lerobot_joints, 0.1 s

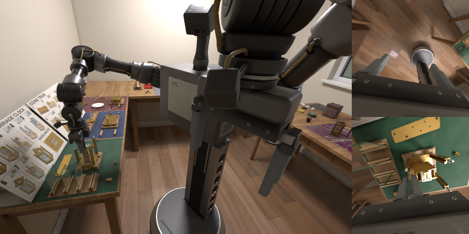R joints 109 37 -126 107 -63 7 7, 506 -298 124, 0 0 -100, -49 -87 0, 12. L joints -16 147 34 103 -80 53 134, 425 375 478, 0 0 -100, 0 -100 0, 110. Torso joints 740. Base. Camera 618 461 647, -61 -64 -46, -74 67 5
{"right_j1.pos": 109.0, "right_j2.pos": 36.7, "right_j3.pos": -126.0, "right_j4.pos": 107.3, "right_j5.pos": -62.7, "right_j6.pos": 7.4, "right_j7.pos": 7.2, "right_grip.pos": 11, "left_j1.pos": -15.5, "left_j2.pos": 146.7, "left_j3.pos": 34.4, "left_j4.pos": 103.1, "left_j5.pos": -79.7, "left_j6.pos": 53.3, "left_j7.pos": 134.3, "left_grip.pos": 100, "t1.pos": 739.8, "forward.pos": 0.0, "left.pos": 0.0, "turn_left.pos": 0.0}

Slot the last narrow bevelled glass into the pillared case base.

{"right_j1.pos": 109.6, "right_j2.pos": 36.8, "right_j3.pos": -125.9, "right_j4.pos": 107.6, "right_j5.pos": -63.1, "right_j6.pos": 7.9, "right_j7.pos": 7.3, "right_grip.pos": 11, "left_j1.pos": -15.5, "left_j2.pos": 146.7, "left_j3.pos": 34.4, "left_j4.pos": 103.1, "left_j5.pos": -79.7, "left_j6.pos": 53.3, "left_j7.pos": 134.3, "left_grip.pos": 100, "t1.pos": 739.9, "forward.pos": 0.2, "left.pos": 0.0, "turn_left.pos": 0.0}
